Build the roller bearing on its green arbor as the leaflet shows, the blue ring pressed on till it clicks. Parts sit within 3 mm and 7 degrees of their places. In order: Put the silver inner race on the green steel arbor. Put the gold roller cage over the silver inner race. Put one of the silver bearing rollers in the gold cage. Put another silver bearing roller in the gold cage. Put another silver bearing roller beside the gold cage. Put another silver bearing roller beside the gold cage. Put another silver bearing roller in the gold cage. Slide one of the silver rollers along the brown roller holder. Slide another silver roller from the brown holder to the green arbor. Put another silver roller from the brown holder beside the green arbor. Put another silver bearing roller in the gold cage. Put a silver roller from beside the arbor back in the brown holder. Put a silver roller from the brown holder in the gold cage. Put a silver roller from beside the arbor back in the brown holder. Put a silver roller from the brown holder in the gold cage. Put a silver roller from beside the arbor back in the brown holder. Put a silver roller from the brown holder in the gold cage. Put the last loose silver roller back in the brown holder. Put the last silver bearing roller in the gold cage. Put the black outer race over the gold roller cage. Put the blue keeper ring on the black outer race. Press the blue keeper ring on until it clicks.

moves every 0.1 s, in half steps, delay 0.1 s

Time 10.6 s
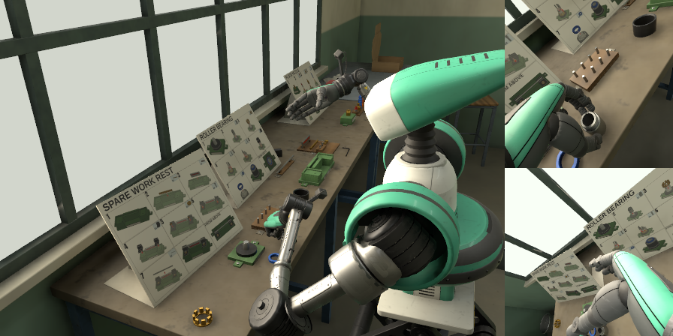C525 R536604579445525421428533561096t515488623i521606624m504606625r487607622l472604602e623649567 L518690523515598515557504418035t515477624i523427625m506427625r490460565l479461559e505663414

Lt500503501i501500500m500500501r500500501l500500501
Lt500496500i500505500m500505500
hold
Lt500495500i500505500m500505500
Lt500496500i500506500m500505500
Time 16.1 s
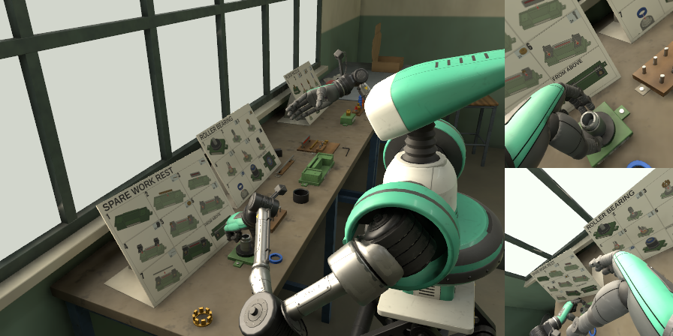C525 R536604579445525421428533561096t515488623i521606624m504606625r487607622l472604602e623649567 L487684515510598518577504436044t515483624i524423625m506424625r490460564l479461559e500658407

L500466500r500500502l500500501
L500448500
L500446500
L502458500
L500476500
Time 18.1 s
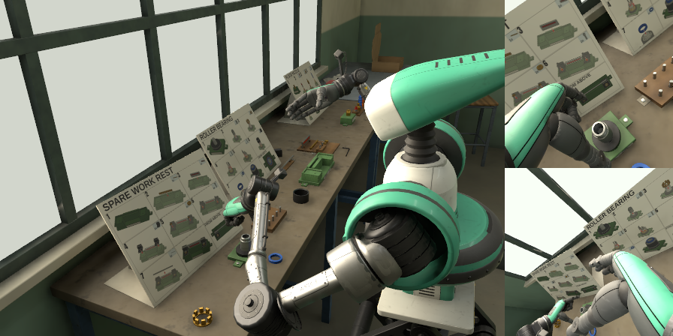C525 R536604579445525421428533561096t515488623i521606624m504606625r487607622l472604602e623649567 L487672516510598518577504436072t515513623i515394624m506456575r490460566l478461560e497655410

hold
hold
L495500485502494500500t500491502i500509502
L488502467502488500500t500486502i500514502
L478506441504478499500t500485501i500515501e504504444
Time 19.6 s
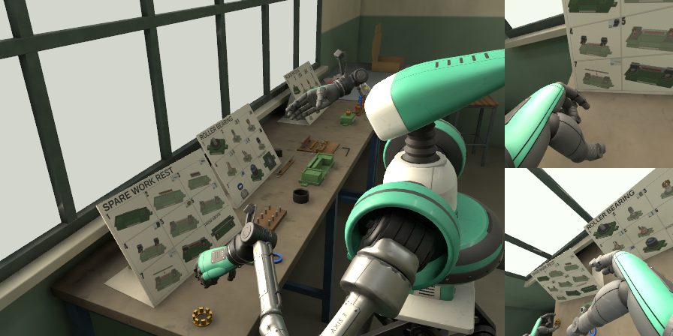C525 R536604579445525421427533561096t515488623i521606624m504606625r487607622l472604602e623649567 L466679461493593536600505506041t515492624i515415626m506457574r490460566l478461560e511649362

L471524424504470499500
L482532454502482498500
L491536480502492500500
L497524493
hold
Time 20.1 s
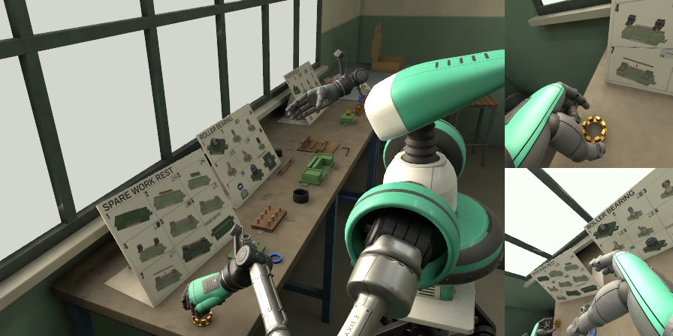C525 R536604579445525421428533561096t515488623i521606624m504606625r487607622l472604602e623649567 L461686450488592538598504521041t515492624i515415626m506457574r490460566l478461560e515644354

hold
hold
L500500500500488500500
L500504500500476500500
L498506500500462500500
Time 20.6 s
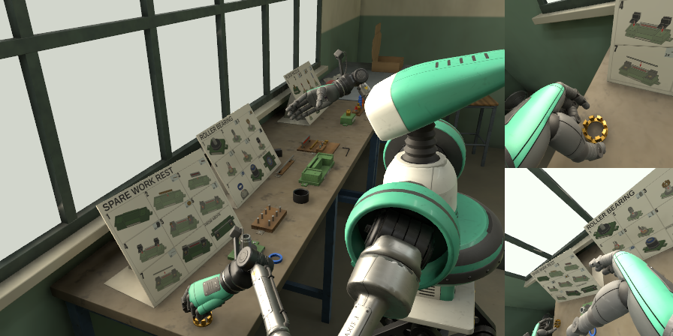C525 R536604579445525421428533561096t515488623i521606624m504606625r487607622l472604602e623649567 L461686450485592537595504529041t515492624i515415626m506457574r490460566l478461560e516647356

L498510500500454500500t500497500i500502500
L500518502500458500500
L500526502498470500500t500492500i500507500m501500498r500500498l501499498e497534538
L500526500498484500500t500500501i500501500m500499500r501500500l501500500e498516520
L500522498500494500500t500496500i500505500m500500499r500500499l500500499
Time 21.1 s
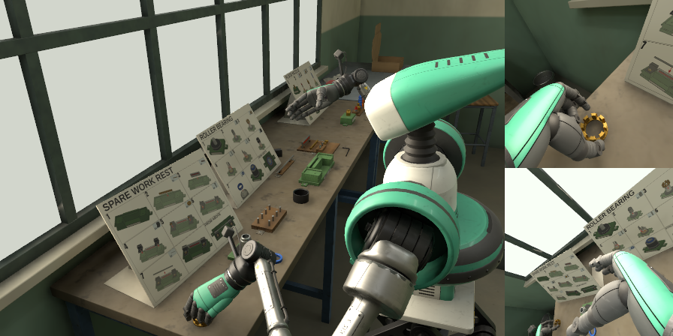C525 R536604580445525421428533561096t515488623i521606624m504606625r487607622l472604602e623649567 L460691450475592530582503556033t515486625i515420626m506457573r490460565l479461559e515658367

L500514498t500499500i500502500m500500501r500500501l500500501
Lt500497500i500505500m500500501
Lt500496500i500506500
Lt500496500
Lt500500499i500506500
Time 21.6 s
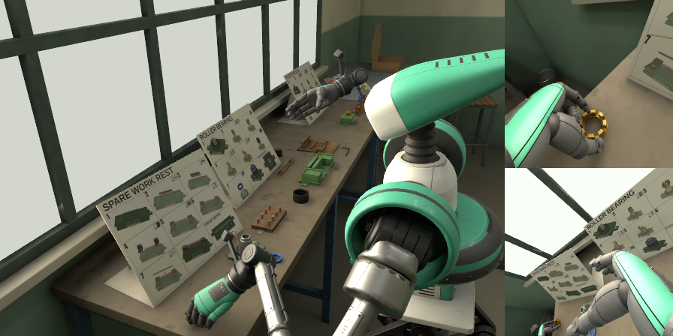C525 R536604579445525421428533561096t515488623i521606624m504606625r487607622l472604602e623649567 L460693450475592530582503557028t515484625i515425626m506457574r490460566l479461560e515658367

Lt500497499i500505499
Lt501492499i501508499m500500497r500500497l500500497
Lt501491499i501506498
Lt501490499i501507499m500500497r500500497
Lm500500497r500500497l501499498
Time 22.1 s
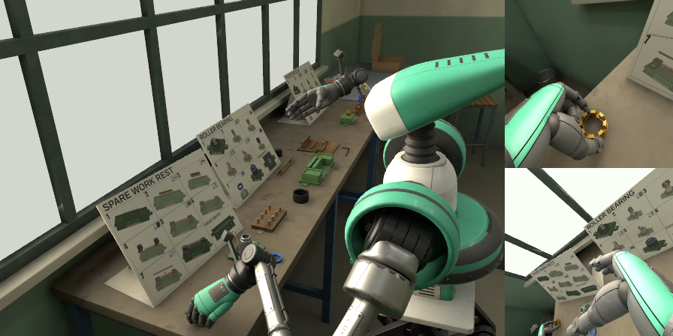C525 R536604579445525421428533561096t515488623i521606624m504606625r487607622l472604602e623649567 L461693450475592530582503557027t515483624i515426625m506456571r490460563l478461557e515658367

L500494500t500492499m500500497l501499498
L500484500m500500497r500500497l501499498
L502468500m500500497l500500498
L502452502
L506440513500506500500m500499498r500499498l500499498
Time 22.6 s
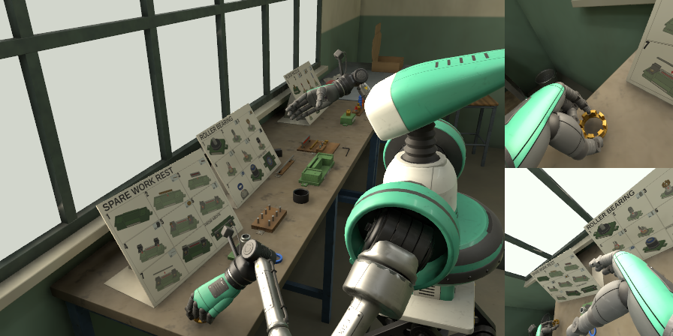C525 R536604579445525421428533561096t515488623i521606624m504606625r487607622l472604602e623649567 L461687450475592530582503557027t515483624i515426626m506456566r490460559l479460554e514657367

L511440528500514500500
L522456557500526500500e477500528
L532474583500538500500m500500499r499499499e476508540
L539484599498544500500e479512549
L539486601500546500500e480512553
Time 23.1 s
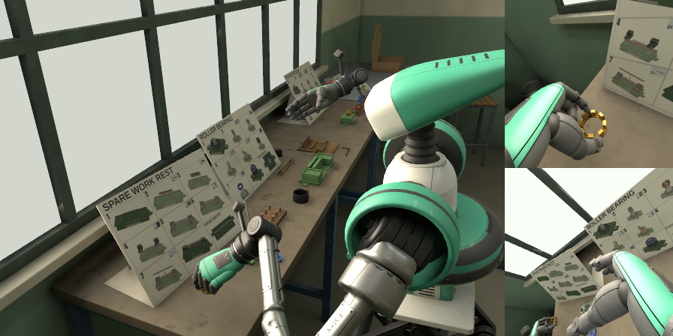C525 R536604579445525421428533561096t515488623i521606624m504606625r487607622l472604602e623649567 L467677466484592535594504534027t515483624i515426626m506456564r490458557l479458552e508659376

L539484601500546498500e480510553
L539486601500548498500e482508556
L538484603502548498500e481504558
L539486601502546498500e483502560
L539486601500546500500e484500564
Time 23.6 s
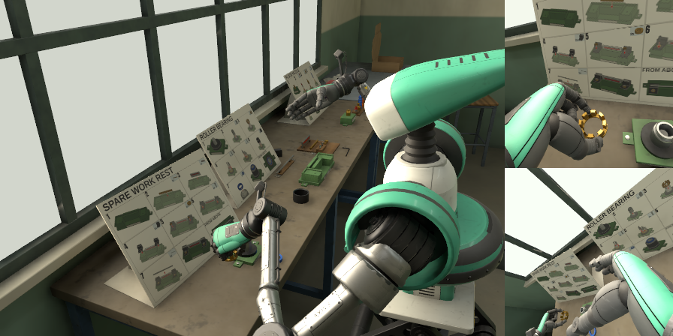C525 R536604579445525421428533561096t515488623i521606624m504606625r487607622l472604602e623650567 L478673493501592538600503492027t515483624i515426626m506456564r490458557l478458552e503660392

L539486601500546500500e486496567
L535490590502542498500e487494559
L527496574502534498500e491494547
L516510546502522500500t502493500r500499500
L508520522502510500500
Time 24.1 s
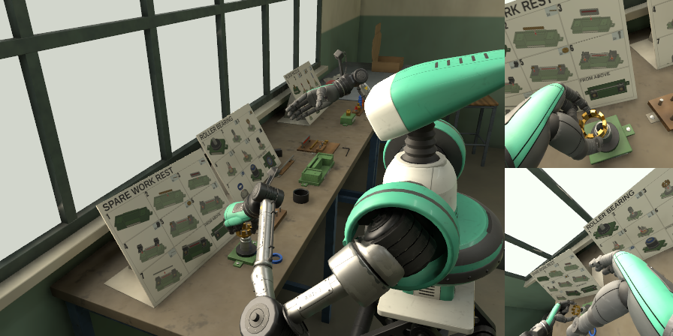C525 R536604580445525421428533561096t515488623i521606624m504606625r487607622l472604602e623650567 L487671514513592536592502460027t515483624i515426626m506456564r490458557l478458552e500659405

L503518507
hold
hold
hold
hold
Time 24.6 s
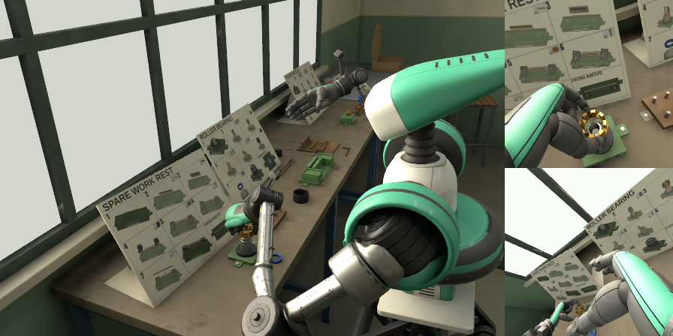C525 R536604579445525421428533561096t515488623i521606624m504606625r487607622l472604602e623649567 L487674516514592536591503458027t516483625i515426626m506456564r490458557l478458552e501660406

Lt500492499
L498498498
hold
hold
hold
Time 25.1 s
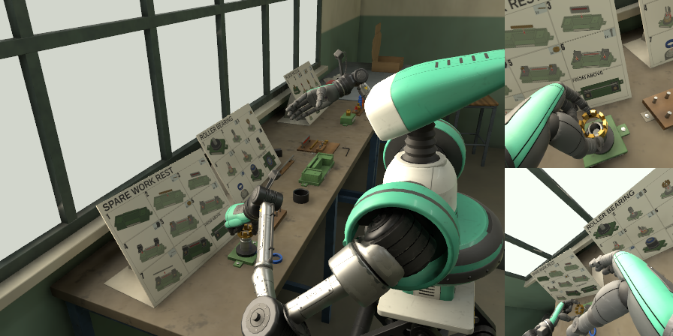C525 R536604579445525421428533561096t515488623i521606624m504606625r487607622l472604602e623649567 L487674515514592536591503458027t515483625i515426626m506456564r490458557l478458552e501660406

L500504498500504500500
L502512498500506498500
L502516498
L500518500
L500526500
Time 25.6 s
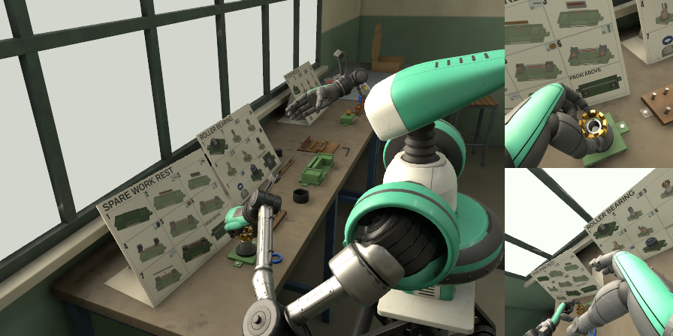C525 R536604579445525421428533561096t515488623i521606624m504606625r487607622l472604602e623649567 L487677515516592536590502456027t515483625i515426626m506456564r490458557l478458552e501660405

L500534500
L500536500
L500534498
L500524498
L502516500
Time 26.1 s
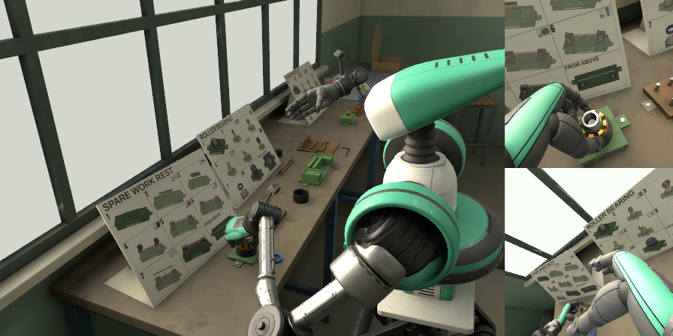C525 R536604579445525421428533561096t515488623i521606624m504606625r487607622l472604602e623649567 L487686515516592536590502456027t515483625i515426626m506456564r490458557l478458552e504663403

hold
L500502500
hold
hold
Rm500499500
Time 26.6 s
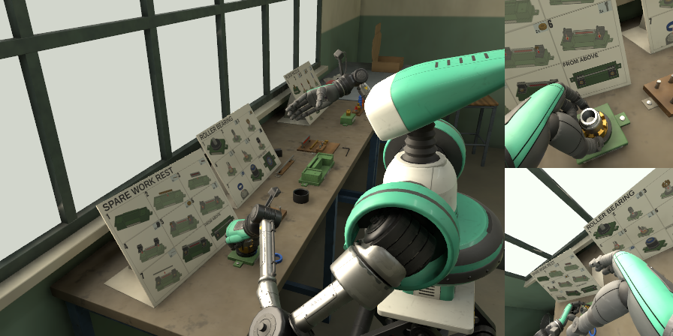C525 R536604579445525421428533561096t515488623i521606624m504606625r487607622l472604602e623649567 L487687515516592536590502456027t515483625i515426626m506456564r490458557l478458552e505664403

Ri498500500m500485500r500492501l500499501
Ri496500500m500453485r500462496l502480507
Ri495500500m501446465r502438471l505448498
Rm502461454r502449450l507439471
Ri498500500m502484466r503477452l505461452
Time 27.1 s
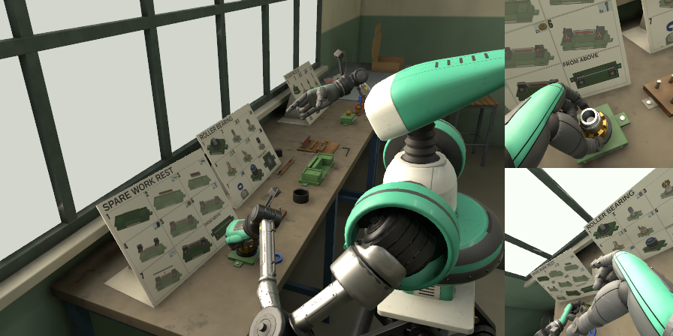C525 R536604579445525421428533561074t515488623i516604624m505548591r489544592l477550598e623649567 L487687515516592536590502456027t515483625i515426626m506456564r490458557l478458552e505664403

Rl502488465
Rr500500492l500501484
Rr500500498
Rl500501497 Lt500496499i500504499
Lt500499500i500501500
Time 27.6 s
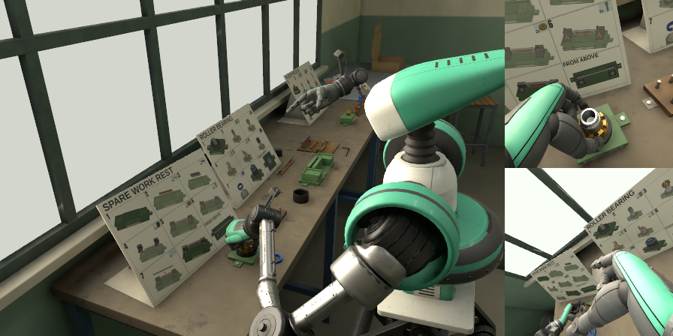C525 R536604579445525421428533561072t515488623i515606624m506543575r490540566l478539561e623649567 L487687515516592536590502456027t515483625i515426626m506456564r490458557l478458552e505664403

Lt500501500i500499500
Lt500502500i500498500
Lt500502500i500498500
Lt500503500i500497500
Lt500506500i500492500m500501504r500500502l500501502
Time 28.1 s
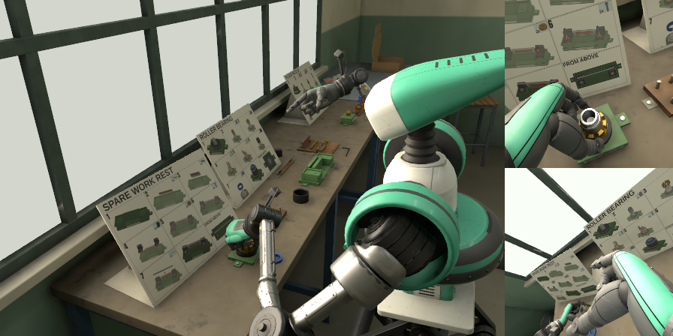C525 R536604579445525421428533561072t515488623i515606624m506543575r490540566l478539560e623649567 L487687515516592536590502456032t515486625i515423626m506456564r490458557l478458552e505664403

Lt500504500i500493500m500500506
Li500496500m500501507r500503504l501502503
Lm500500505r500502504l500501503
L500492500m500500504r500500502
L500476500r500500502l500500502
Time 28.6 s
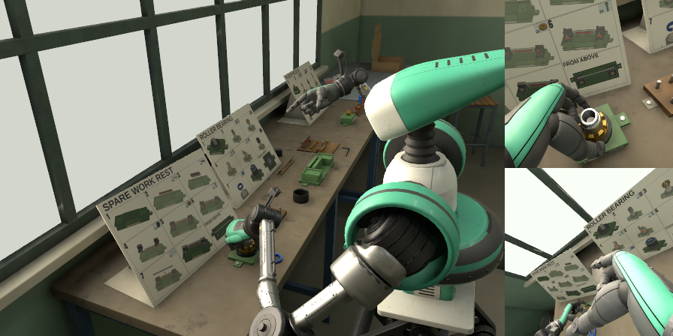C525 R536604579445525421428533561072t515488623i515606624m506543575r490540566l478539560e623649567 L487687515516592536590502456039t515490625i515417626m506456573r490459562l478460556e504664403

L502456500r500500502
L502436500r500501503l501500502e479478513
L494432489497508504500r500500502
L482444466494520511500r500500502
L471462446491532519500l500500501
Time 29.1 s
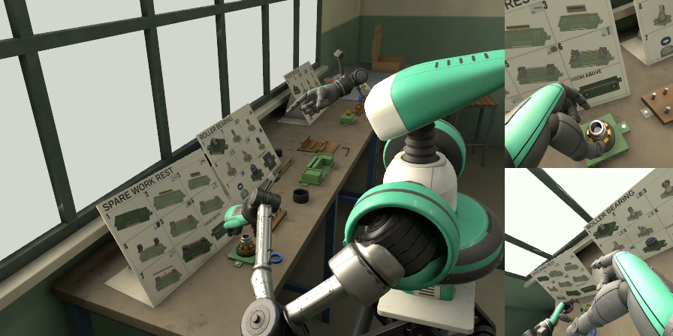C525 R536604580445525421428533561072t515488623i515606624m506543575r490540566l478539560e623649567 L486673512514593533587505450039t515490625i515417626m506456574r490460565l479460559e500658402

L465474435490540523500
L462484428487544524500
L461488426487544524500
L461488426489546525500
L461486426489546525500
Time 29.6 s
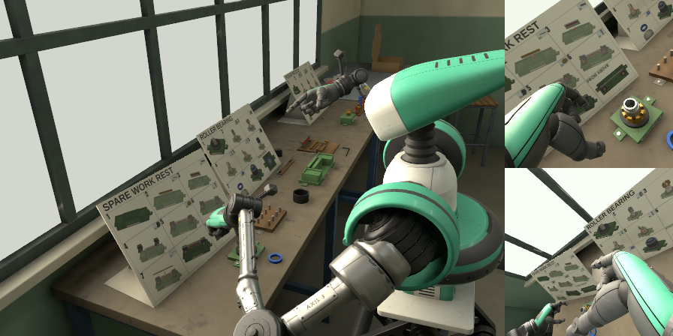C525 R536604579445525421427533561072t515488623i515606624m506543575r490540566l478539560e623649567 L476668495504598521563514423039t515490625i515417626m506456574r490460566l478461559e497650386

L461486426487546524500
L461488426487544524500
L461490426487544524500
L461490424487546524500
L461488424487546526500
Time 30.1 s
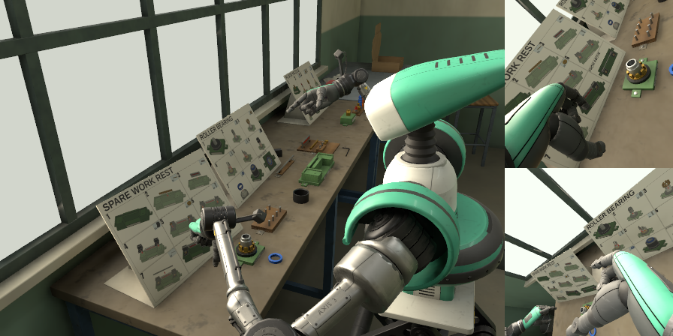C525 R536604579445525421427533561072t515488623i515606624m506543575r490540566l478539560e623649567 L464665473486598512518514403039t515490625i515417626m506456574r490460566l478461559e501637365

L461488424487546526500
L463488424487546524500
L461490424487546524500
L463490426487544524500
L464490430489542525500
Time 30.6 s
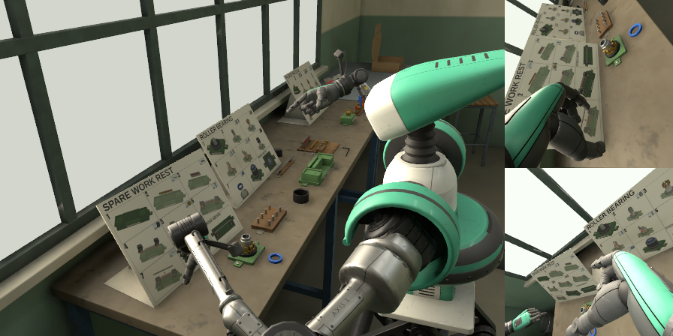C525 R536604579445525421428533561072t515488623i515606624m506543575r490540566l478539560e623649567 L453662453468594511476503403039t515490625i515417626m506456574r490460566l478461559e506629356

L470492442490536521500
L479494458492526513500
L488496477495514507500
L494498491
hold
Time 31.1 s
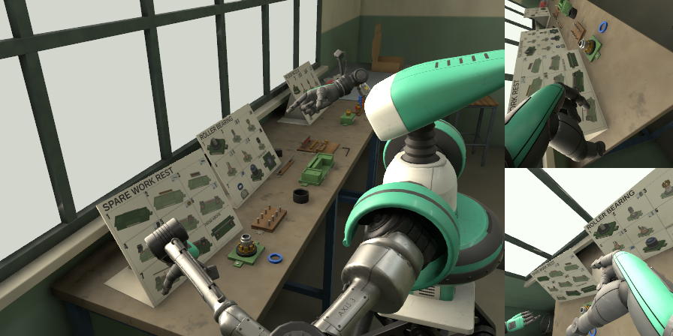C525 R536604579445525421428533561072t515488623i515606624m506543575r490540566l478539560e623649567 L448661444460591514457495410039t515490625i515417626m506456574r490460566l478461559e508627354

hold
hold
hold
R498496498498500502500
R493490493491500503500
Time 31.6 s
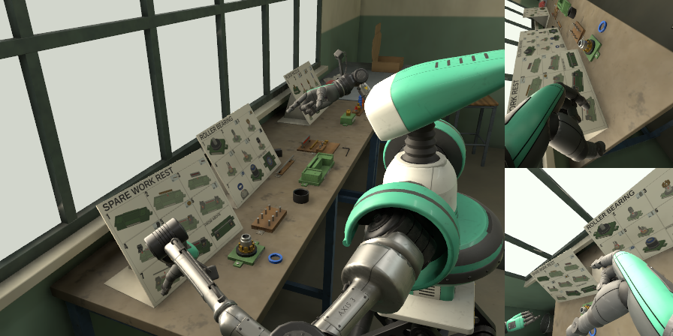C525 R536604579445525421428533561072t515488623i515606624m506543575r490540566l478539560e623649567 L448661444460591513457495410039t515490625i515417626m506456574r490460566l478461559e508627354

R490484486485498505500
R487478479477496506500e500500500
R482472474470496509500e502498500
R481464472462496509500e500498500
R481456470454492508500e496500501
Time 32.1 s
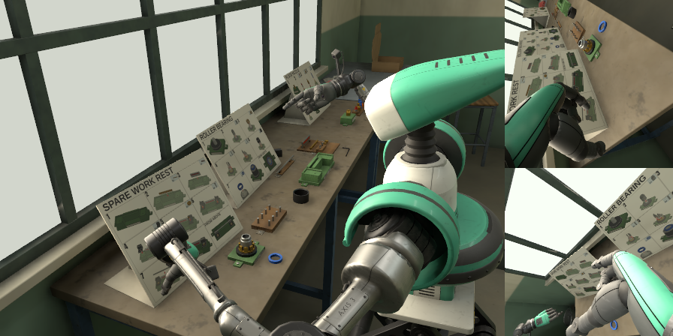C525 R533597574446506416424539552072t515488623i515606624m506543575r490540566l478539560e622649567 L448661444460591513457495410039t515490625i515417626m506456574r490460566l478461559e508627354

R479450468446490508500e496500501
R479446468438488507500e496502501
R481442472430486506500e496502499 Le500492498
R482438476420482502500e494502499
R484436485411478498500e494502499
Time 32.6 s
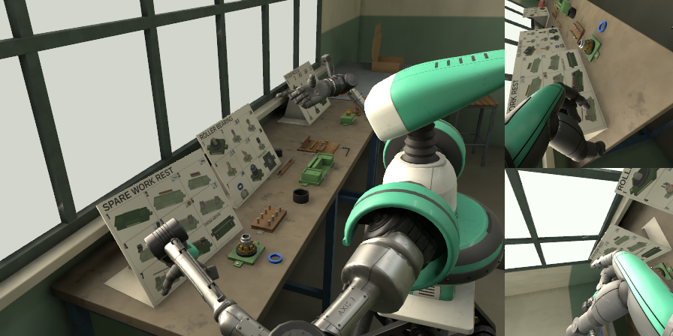C525 R528581567455457422418555517072t515488623i515606624m506543575r490540566l478539560e621649568 L448661444460591513457494410039t515490625i515417626m506456574r490460566l478461559e508627354

R483440495404474493500e494502501 L502500500
R479446506397468487500e494502501
R474454518389462482500e494502501
R468468529382458477500e494504499
R461484538377454472500e494504499
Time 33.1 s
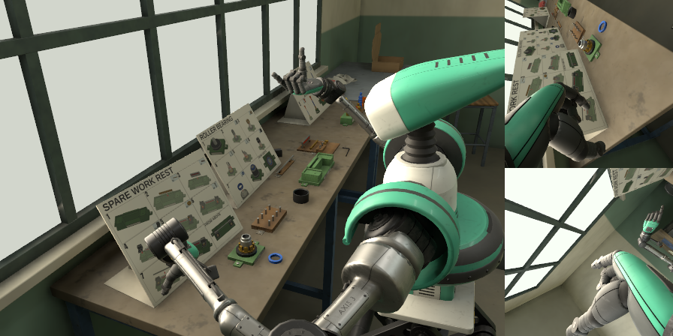C525 R521564571460410485433540437072t515488623i515606624m506543575r490540566l478539560e619649568 L448661444460591513457494410039t515490625i515417626m506456574r490460566l478461559e508626354

R452504542370448468500e492504499
R439528544364444465500e492504501
R427556542359442460500
R417584532353440457500
R412610516350444452500
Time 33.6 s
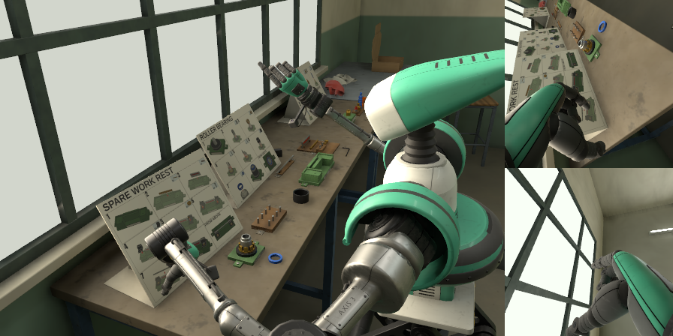C525 R505573584428449547472460413072t515488623i515606624m506543575r490540566l478539560e618649568 L448661444460591513457495410039t515490625i515417626m506456574r490460566l478461559e508626354

R409634498355452447500
R410652480368464441500
R417662463396476432500e470488509
R429660455441486422500e459480513
R447640456494488422500e454468518
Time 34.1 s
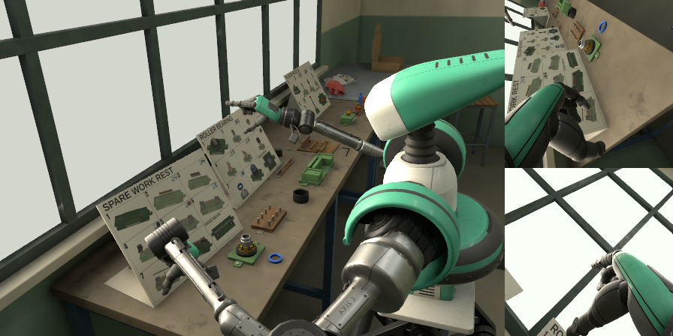C525 R479618578416550522446417487072t515488623i515606624m506543575r490540566l478539560e610647570 L448660444460591513457494410039t515490625i515417626m506456574r490460566l478461559e508626354

R467606472533484431500e456458520
R482578485553478443500
R493560493558470450500
R501552496558464452500e465454514
R509546494553458453500e469448515
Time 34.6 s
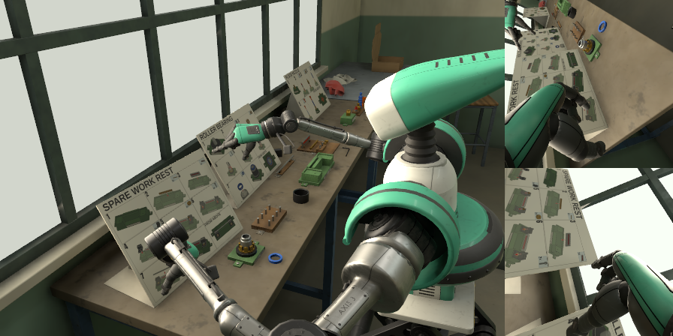C525 R475641573445576536421468447072t515488623i515606624m506543575r490540566l478539560e600636575 L448661444460591513457494410039t515490625i515417626m506456574r490460566l478461559e508626354

R520544489545454453500e472448511
R530540483535450453500e474448509
R537532476525446454500e477450506
R545528474516448456500e477452504
R550518470508450459500e479450502
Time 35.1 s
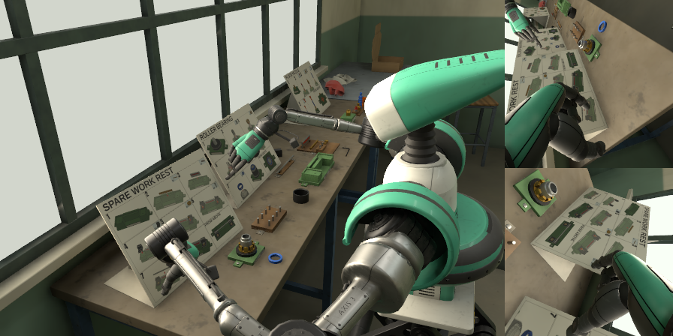C525 R482651569459582540447514416072t515488623i515606624m506543575r490540566l478539560e594625577 L448661444460591513457494410039t515490625i515417626m506456574r490460566l478461559e508626354

R554512471501452462500e486454501
R556502474496454465500e486456499
R555494477494456468500e488456498
R552488483491460472500e488458498
R549484487488464475500e494460497
